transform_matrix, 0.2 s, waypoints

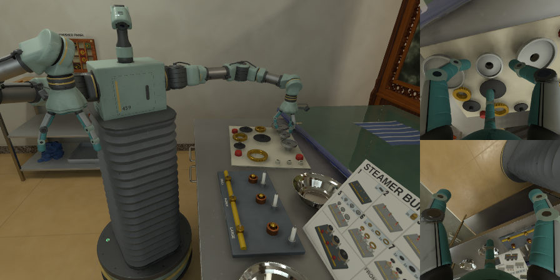R 367 -264 317, 0 0 -100, 0 100 0, 142, tips 0 -82 147, 71 41 147, -71 41 147. L 294 746 97, 0 0 -100, 95 -31 0, 77, tips 0 47 147, 41 -24 146, -40 -23 147. Base. Camera 1089 -309 641, -73 51 -45, 56 83 2
right matrix: -1.000 0.000 -0.003 0.367 0.000 1.000 0.001 -0.264 0.003 0.001 -1.000 0.317; gripper: 0.142; thumb: 0.000 -0.082 0.147; index: 0.071 0.041 0.147; middle: -0.071 0.041 0.147
left matrix: 0.307 0.952 0.002 0.294 0.952 -0.307 -0.002 0.746 -0.001 0.003 -1.000 0.097; gripper: 0.077; thumb: 0.000 0.047 0.147; index: 0.041 -0.024 0.146; middle: -0.040 -0.023 0.147
base: 0.000 0.000 0.000

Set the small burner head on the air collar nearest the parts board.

right matrix: -1.000 0.000 -0.003 0.367 0.000 1.000 0.002 -0.263 0.003 0.002 -1.000 0.317
left matrix: 0.307 0.952 0.000 0.293 0.952 -0.307 0.001 0.746 0.001 0.000 -1.000 0.080; index: 0.041 -0.023 0.147
